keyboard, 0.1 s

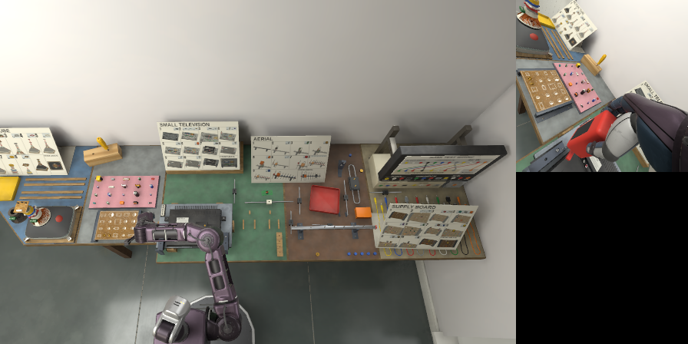R -470 1399 413, 1 100 0, -40 1 92, 36, tips 12 15 105, 18 63 105, 4 63 105, -10 63 102, -24 59 92. Base. Camera 2472, 1 90 43, 100 -1 0

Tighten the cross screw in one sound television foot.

> f6 x14 middle 0 0 -1
